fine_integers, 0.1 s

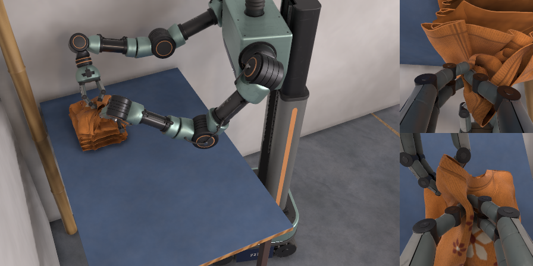R 636 -6 137, -17 58 -80, 96 28 0, 0, tips 0 -5 146, 12 6 148, -12 5 147. L 585 31 119, 21 -71 -67, 96 29 -1, 0, tips 0 5 146, 12 -4 147, -12 -5 148. Base. Camera 437 1337 1201, -11 -72 -68, -99 15 0
63568,-646,13657,-15437,-20588,-5170,0,0,-510,14620,1151,602,14767,-1152,452,14723,58527,3129,11901,14301,19254,-6455,0,0,547,14604,1151,-377,14703,-1152,-480,14756,0,0,0

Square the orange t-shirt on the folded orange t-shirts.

63438,-595,13335,-15501,-20681,-5082,22,0,2578,12564,1152,-1966,13328,-1152,-1982,13342,58115,3106,11801,14248,19294,-6611,0,0,-2585,12517,1152,2108,13298,-1151,2139,13229,-1,-1,-1
